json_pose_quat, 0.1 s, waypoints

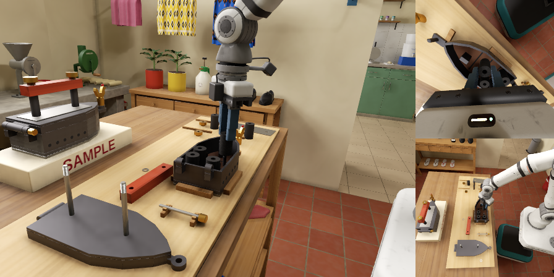R 509 23 935, 1 0 -100, -88 48 -1, 28. Camera 175 529 1139, 57 -75 -34, -78 -62 5
{"arm": {"position": [0.509, 0.023, 0.935], "rotation": [0.004, -0.508, 0.861, -0.002], "gripper": 0.028}}

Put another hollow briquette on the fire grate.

{"arm": {"position": [0.509, 0.023, 0.924], "rotation": [0.000, -0.503, 0.865, 0.001], "gripper": 0.025}}
